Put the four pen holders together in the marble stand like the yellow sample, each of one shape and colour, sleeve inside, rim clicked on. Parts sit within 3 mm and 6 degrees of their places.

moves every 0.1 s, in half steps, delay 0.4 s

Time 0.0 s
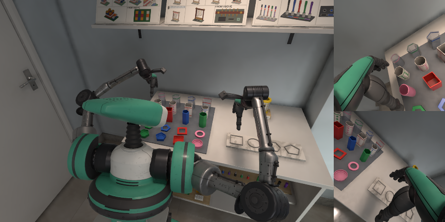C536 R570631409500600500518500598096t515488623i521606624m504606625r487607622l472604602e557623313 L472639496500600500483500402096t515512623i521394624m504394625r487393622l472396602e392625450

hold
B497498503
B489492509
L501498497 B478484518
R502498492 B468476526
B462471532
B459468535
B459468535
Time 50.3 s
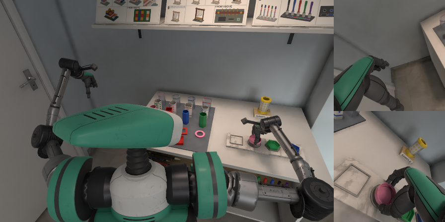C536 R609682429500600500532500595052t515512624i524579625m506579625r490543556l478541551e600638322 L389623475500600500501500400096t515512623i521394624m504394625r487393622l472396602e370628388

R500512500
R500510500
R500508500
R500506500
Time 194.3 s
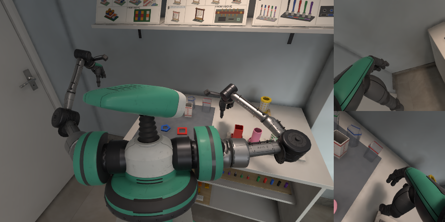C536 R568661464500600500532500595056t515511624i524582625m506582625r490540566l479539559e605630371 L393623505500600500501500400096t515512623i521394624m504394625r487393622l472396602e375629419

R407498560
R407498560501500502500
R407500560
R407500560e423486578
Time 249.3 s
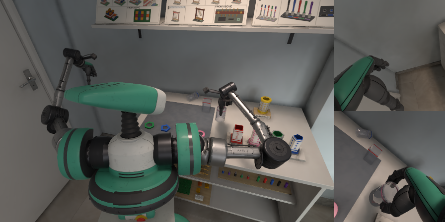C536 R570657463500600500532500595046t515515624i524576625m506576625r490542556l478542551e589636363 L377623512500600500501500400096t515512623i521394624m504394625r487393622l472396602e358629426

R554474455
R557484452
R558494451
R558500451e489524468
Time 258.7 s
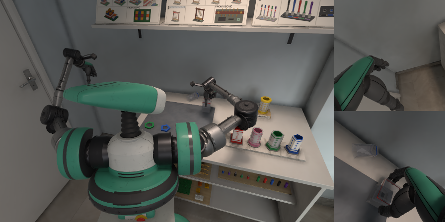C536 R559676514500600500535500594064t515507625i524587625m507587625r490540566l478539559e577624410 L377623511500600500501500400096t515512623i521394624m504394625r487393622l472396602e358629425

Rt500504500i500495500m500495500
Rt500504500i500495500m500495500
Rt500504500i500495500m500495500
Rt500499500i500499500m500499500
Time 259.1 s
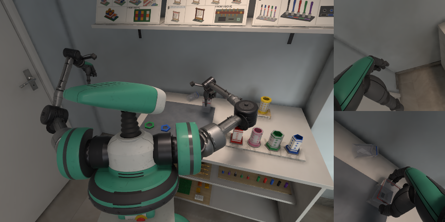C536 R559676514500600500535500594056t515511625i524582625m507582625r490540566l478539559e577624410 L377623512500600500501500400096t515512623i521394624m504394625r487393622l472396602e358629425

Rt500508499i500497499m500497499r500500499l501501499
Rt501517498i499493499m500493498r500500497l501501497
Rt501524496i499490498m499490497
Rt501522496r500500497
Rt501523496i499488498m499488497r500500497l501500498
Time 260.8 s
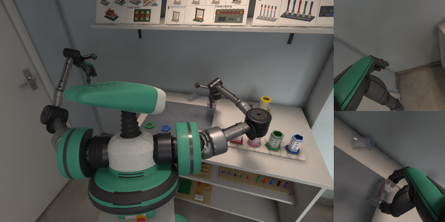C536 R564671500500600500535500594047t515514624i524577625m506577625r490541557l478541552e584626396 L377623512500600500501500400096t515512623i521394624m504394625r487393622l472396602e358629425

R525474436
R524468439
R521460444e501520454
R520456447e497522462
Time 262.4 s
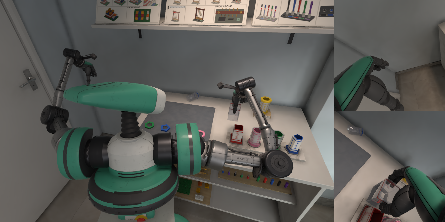C536 R583645448500600500533500595047t515514624i524577625m506577625r490542556l478541551e587641356 L377623511500600500501500400096t515512623i521394624m504394625r487393622l472396602e358629425

R505502486500500500500
hold
R500500500
hold
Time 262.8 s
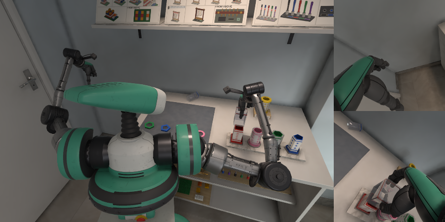C536 R587645438500600500532500595047t515514624i524577625m506577625r490542556l478541551e584647349 L377623511500600500501500400096t515512623i521394624m504394625r487393622l472396602e358629425

R500502500
R499510498497500500500
R499520496
R499520496
R500516497
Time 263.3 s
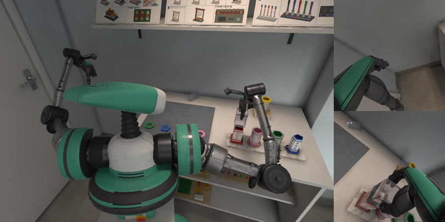C536 R587645437500600500533500595047t515514624i524577625m506577625r490542556l478541551e583648347 L377623511500600500501500400096t515512623i521394624m504394625r487393622l472396602e358629425

R500514500
R500514500e496510498
R500512500
R500510500
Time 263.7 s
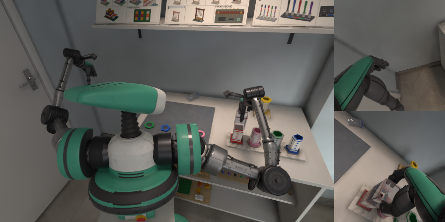C536 R587649436500600499533501595047t515514624i524577625m506577625r490542556l478541551e583649346 L377623511500600500501500400096t515512623i521394624m504394625r487393622l472396602e358629425

R500514500
R500514500
R502508499
hold
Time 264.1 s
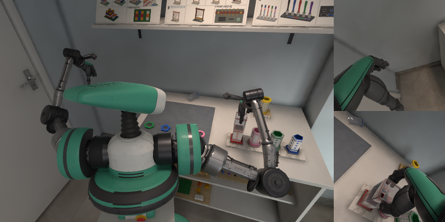C536 R587652437500600499533501595047t515514624i524577625m506577625r490542556l478541551e582650345 L377623511500600500501500400096t515512623i521394624m504394625r487393622l472396602e358629425

hold
hold
R500520500
R500542500
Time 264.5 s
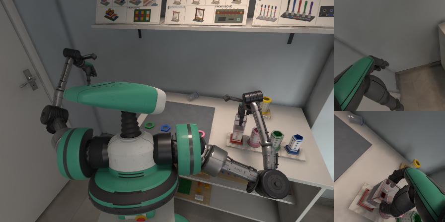C536 R587654437500600499532501595047t515514624i524577625m506577625r490542556l478541551e581651343 L377623512500600500501500400096t515512623i521394624m504394625r487393622l472396602e358629425

R499560498t500523496r499501500l500501499e482520473
R499564498e481522474
R500552500
R499536498
R499524498
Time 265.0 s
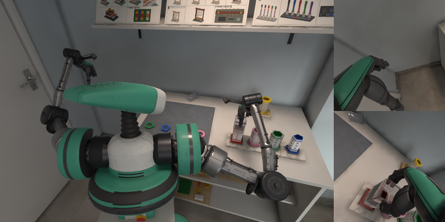C536 R587659437500600499533501595047t515514624i524577625m506577625r490542556l478541551e580652341 L377623512500600500501500400096t515512623i521394624m504394625r487393622l472396602e358629425

R500518500t501517497i499492499m500491498
R502512499t500506500i500497500m500497500
Rt500499500i500501500m500501500
Rt500499500i500501500m500501500
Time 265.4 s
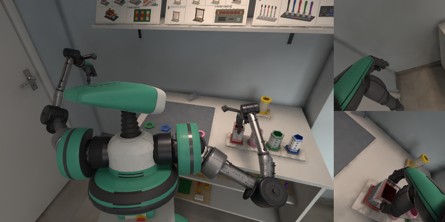C536 R587670437500600499533501595047t514514624i524577625m506577625r490543556l478542551e577655337 L377623511500600500501500400096t515512623i521394624m504394625r487393622l472396602e358629425

Rt500499500i500502500m500502500
Rt500498500i500502500m500502500
Rt500495500i500506500m500506500r500499501l500499501
Ri500506500m500506500r500500503
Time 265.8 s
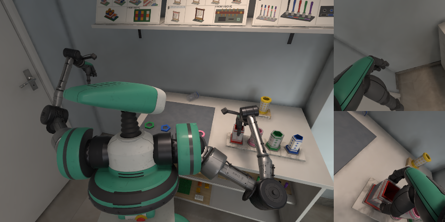C536 R587672437500600499533501595050t514513625i524578625m506578626r489543556l478542551e576655336 L377623511500600500501500400096t515512623i521394624m504394625r487393622l472396602e358629425

Rr500499504l501498505
Rt501499500r501497504l501499504
R500496500r500498506l501499506
R500480500r500499505
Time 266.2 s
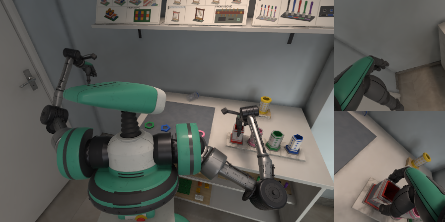C536 R587672437500600499533501595058t514510625i524582625m507582626r490542557l478541551e576655336 L377623511500600500501500400096t515512623i521394624m504394625r487393622l472396602e358629425

R498458501l501499504
R496440505r500500502l500500502e518490531
R494434512
R482446533r500500501
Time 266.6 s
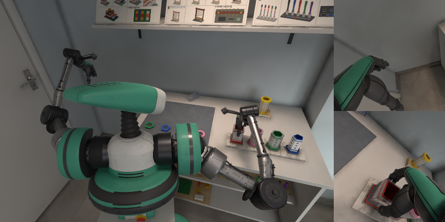C536 R587672437500600499533501595063t515508625i524585625m507586625r490540563l478540557e576655336 L377623511500600500501500400096t515512623i521394624m504394625r487393622l472396602e358629425

R470466557t500497500i500503500m500503500
R460486580499498498500t500496500i500505500m500504500
R453498593500494497500i500504500m500504500e529456578
R448504597503484490500e523454583
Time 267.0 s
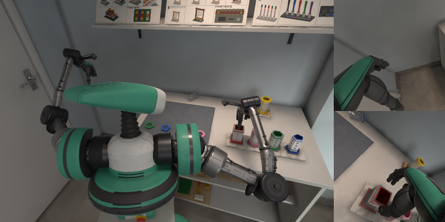C536 R586660438500600499533501595063t515508625i524585625m507586625r490540566l478539559e580653341 L377623511500600500501500400096t515512623i521394624m504394625r487393622l472396602e358629425

R446506598504476482500e516452581
R445510596504472479500e509456581
R446508598504472479500
R448510597504472479500
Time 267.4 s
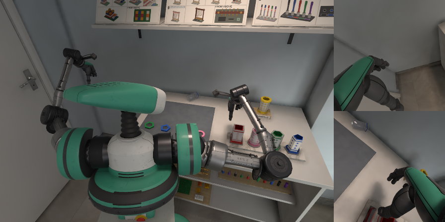C536 R578657456502600499530501595070t515504625i524590625m507589626r490540566l478539560e587643355 L377623512500600500501500400096t515512623i521394624m504394625r487393622l472396602e358629425

R448512597506470481500
R448510597506470481500
R448510597506470478500e476466588
R447510595506470478500e469464586
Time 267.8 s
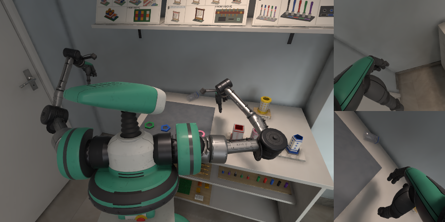C536 R568658476516599501510497599071t515504625i524590625m507590625r490540566l478539560e589633373 L377623511500600500501500400096t515512623i521394624m504394625r487393622l472396602e358629425

R449508596507472480500e461468582
R449508596506472481500
R449510596504470479500
R449512596504470479500
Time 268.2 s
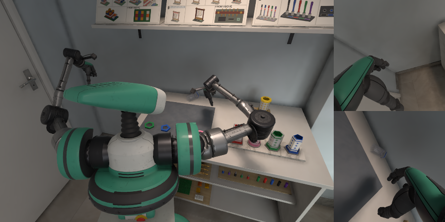C536 R558661497530595508489495599071t515504625i524590625m507590625r490540566l478539560e586625392 L377623512500600500501500400096t515512623i521394624m504394625r487393622l472396602e358629425

R449512596507470480500
R449514596507470480500e433494571
R453518593507472480500
R458532587504480485500
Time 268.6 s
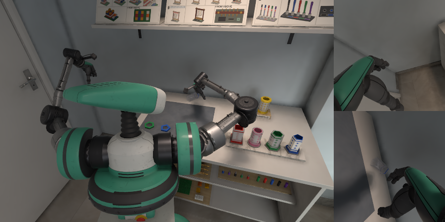C536 R548662518541590517468496595071t515504625i524590625m507590625r490540566l478539560e576620410 L377623511500600500501500400096t515512623i521394624m504394625r487393622l472396602e358629425

R465546574504488492500
R475544554
R487534532
R496516515502500499500
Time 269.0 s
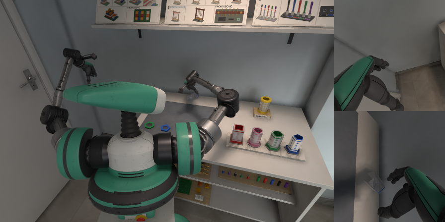C536 R538666538548583529450500586071t515504625i524590625m507590625r490540566l478539560e562619426 L377623511500600500501500400096t515512623i521394624m504394625r487393622l472396602e358629425

hold
R500498500
hold
R502504499
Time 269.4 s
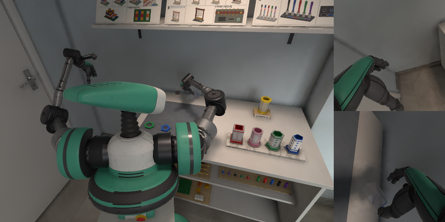C536 R533674549549582531447500585071t515504625i524590625m507590625r490540566l478539560e550624435 L377623512500600500501500400096t515512623i521394624m504394625r487393622l472396602e358629425

R506518501
R511536502500498500500
R514546505
R515544506
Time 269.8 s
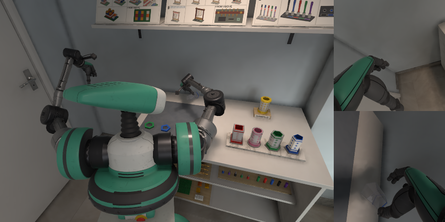C536 R533674549549581531447500585071t515504625i524590625m507590625r490540566l478539560e549625435 L377623512500600500501500400096t515512623i521394624m504394625r487393622l472396602e358629425

R511540504
R510532503e495510504
R505518504
hold
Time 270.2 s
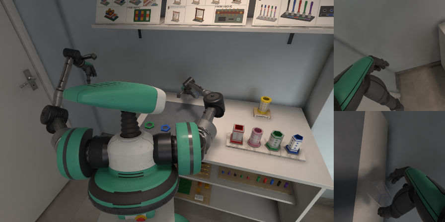C536 R535682550549581531446500584071t515504625i524590625m507590625r490540566l478539560e550628436 L377623512500600500501500400096t515512623i521394624m504394625r487393622l472396602e358629425

hold
Rt500502500i500497500m500497500
Rt500504500i500495500m500495500
Ri500495500
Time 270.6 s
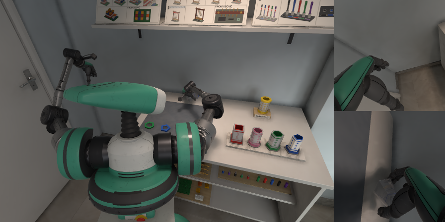C536 R537687551549581531446500584071t515504625i524590625m507590625r490540566l478539560e548631436 L377623512500600500501500400096t515512623i521394624m504394625r487393622l472396602e358629425

Rt500504500i500495500m500495500
Rt500504500i500495500m500495500
Rt500504500i500495500m500495500
Rt500504500i500495500m500495500
Rt500504500i500495500m500495500
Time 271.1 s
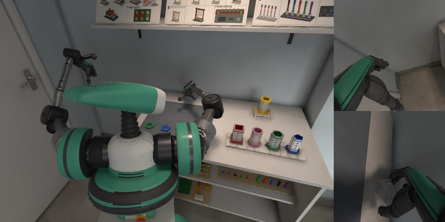C536 R537687551549581531446500584064t515507625i524586625m507586626r490540566l478539560e548631436 L377623512500600500501500400096t515512623i521394624m504394625r487393622l472396602e358629425

Rt500504500i500495500m500495500
Rt500504500i500495500m500494500
Rt500499500i500495500m500499500
Ri500495500
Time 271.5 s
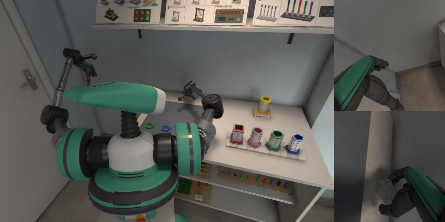C536 R537687551549581531446500584054t515511625i524580625m507580626r490540566l478539560e548631436 L377623512500600500501500400096t515512623i521394624m504394625r487393622l472396602e358629425

Rt500501500i500501500m500498499
Rt500507500i500499500m500496499r500500499
Rt500512499i499498500m500494499r500500497l501500498
Rt500514498i499494499m500493498
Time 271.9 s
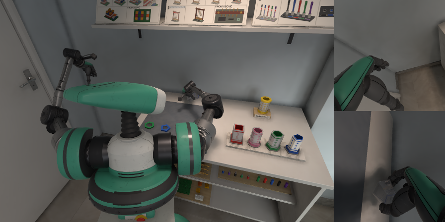C536 R537687551549581531446500584047t515513625i524574625m507576626r490540566l478539560e548631436 L377623512500600500501500400096t515512623i521394624m504394625r487393622l472396602e358629425

R500496497t500512498r500500497l501501497
R500488497t500512499i500493499m499491498r500500497
R500476497l501500498
R496468491r500500497l500500498
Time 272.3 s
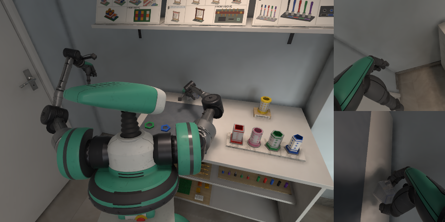C536 R537687551549581531446500584046t515513625i524573626m507576626r490540565l478539559e548631436 L377623512500600500501500400096t515512623i521394624m504394625r487393622l472396602e358629425

R489468478
R481478462i499495499m500493498r500501497l500500498
R476490448
R475498446498506501500r500501497l500501498
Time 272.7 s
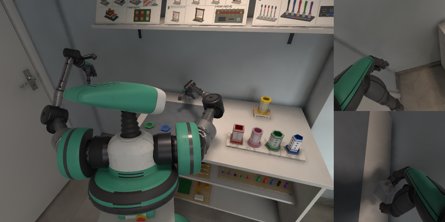C536 R537685550549581531446500584045t515514624i524572625m506575625r490540561l479540556e549630436 L377623512500600500501500400096t515512623i521394624m504394625r487393622l472396602e358629425

R476500455498512501500e516484488
R479498466500518500500
R483500468500522500500r500501499l500501498
R483500470500524500500
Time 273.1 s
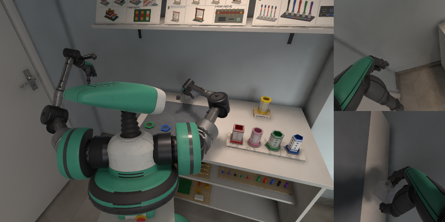C536 R533681543549581532446500584045t515514625i523572625m506575625r490541559l479540554e555626432 L377623512500600500501500400096t515512623i521394624m504394625r487393622l472396602e358629425

R483500470499524498500
R483500470499522498500
R486500471498522501500
R484500472498522501500
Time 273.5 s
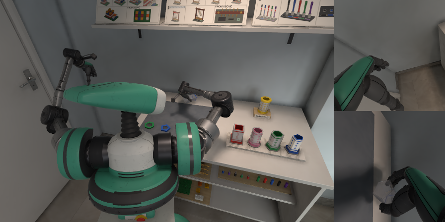C536 R529681535552581526456499590045t515514625i523572625m506575625r490541557l478541552e557624431 L377623512500600500501500400096t515512623i521394624m504394625r487393622l472396602e358629425

R484500472500524500500
R484500472499524498500
R486500471499522498500e482490509
R483500470500522500500
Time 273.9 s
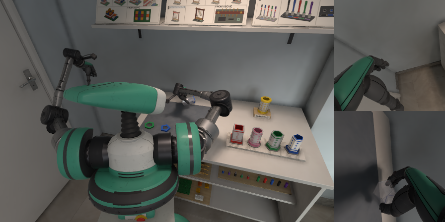C536 R526681529556581516472500596045t515514625i523572625m506575625r490542556l478542551e556623431 L377623512500600500501500400096t515512623i521394624m504394625r487393622l472396602e358629425

R486498471500524500500
R486500471499524498500
R484500472499522498500
R483500470500522500500
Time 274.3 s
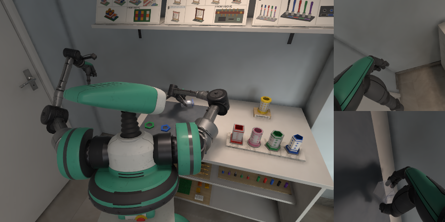C536 R522681522558581507488500599045t515514625i523572625m506575625r490542556l478542551e553622433 L377623512500600500501500400096t515512623i521394624m504394625r487393622l472396602e358629425

R486498471500524500500
R486498471500524500500
R485500474497522500500
R486504475497520500500
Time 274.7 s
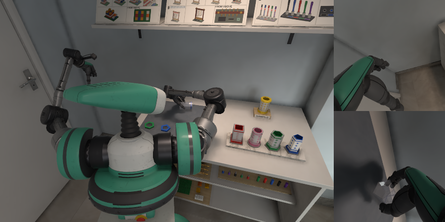C536 R519681516558581497505500600045t515514625i523572625m506575625r490542556l478542551e549622435 L377623512500600500501500400096t515512623i521394624m504394625r487393622l472396602e358629425

R490506480500518500500
R495512486500512500500
R496516491500506500500
hold
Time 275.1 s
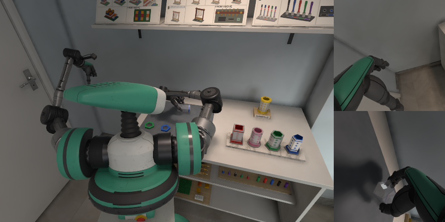C536 R516681510557581487522500598045t515514625i523572625m506575625r490542556l478542551e545622437 L377623511500600500501500400096t515512623i521394624m504394625r487393622l472396602e358629425

R499504498
hold
hold
R500504500e497494500
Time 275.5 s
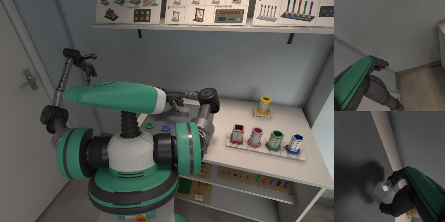C536 R514683507555581482530500595045t515514625i523572625m506575625r490542556l478542551e543624438 L377623512500600500501500400096t515512623i521394624m504394625r487393622l472396602e358629425

R500510500
R502510499
R500512497t500510499i500496499m500495499r500501500
Rt500503500i500499500m500498500
Rt500499500i500501500m500501500r500499500
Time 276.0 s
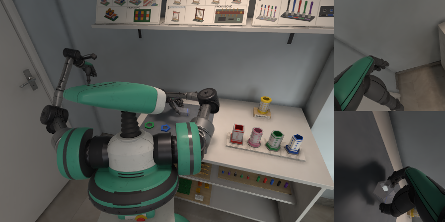C536 R514685507555581482531500595045t515514625i523572625m506575625r490542556l478542551e543624438 L377623512500600500501500400096t515512623i521394624m504394625r487393622l472396602e358629425

R500500500t500497500i500502500m500502500r500499500
Rt500497500i500503500m500503500
Rt500497500i500503500m500503500
Rt500494500i500511500m500508500r500499504l500499501
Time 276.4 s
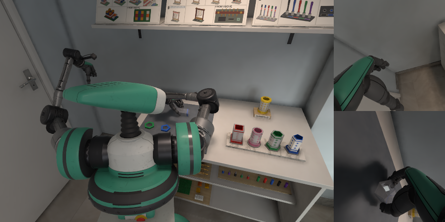C536 R514687506555581482531500595043t515515625i523572625m506575625r490543556l478542551e542624439 L377623511500600500501500400096t515512623i521394624m504394625r487393622l472396602e358629425

Rt500489500i500515500m500513500l501498505
Rt500491500i500514500r500499507l500498504
Rt501496500l501499506
Rr500500504
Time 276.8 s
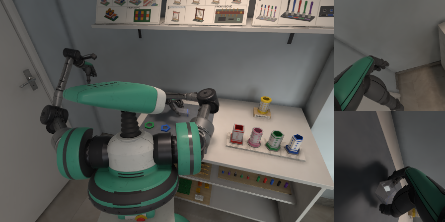C536 R514687506555581482531500595049t515511625i523574625m506577625r490542556l478542551e542624439 L377623511500600500501500400096t515512623i521394624m504394625r487393622l472396602e358629425

Rl501499504
R500496500t500501500r500500502l500500502
R502482499
R502466499l500500501
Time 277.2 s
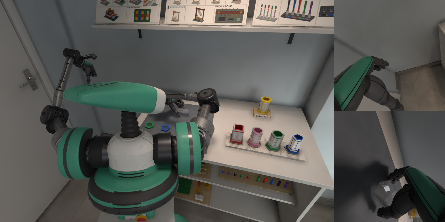C536 R514687506555581482531500595073t515502625i524590625m506590625r490540563l478540555e542624439 L377623512500600500501500400096t515512623i521394624m504394625r487393622l472396602e358629425

R506462498502500506500
R512470496504500515500
R514478495508500527500
R515484494510502533500
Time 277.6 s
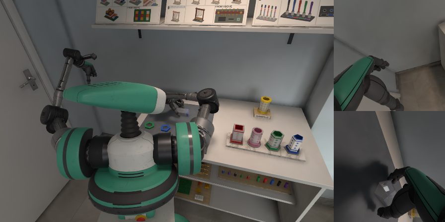C536 R514686506555581482531500595072t515503625i523590625m506590625r491540565l479539559e542624438 L377623512500600500501500400096t515512623i521394624m504394625r487393622l472396602e358629425

R515490494511502534500
R515492494512500536500e560502463
R515492494510500537500
R517492492510500537500
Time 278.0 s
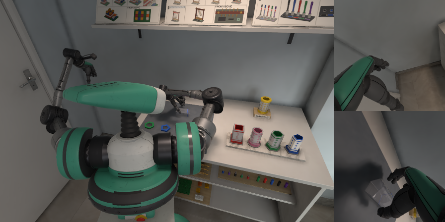C536 R515680506547587485531500595072t515503625i523590625m506590625r490540566l479539560e549622435 L377623512500600500501500400096t515512623i521394624m504394625r487393622l472396602e358629425

R517494492510502537500
R520494493512502536500
R520494493511500534500
R517494492509500536500
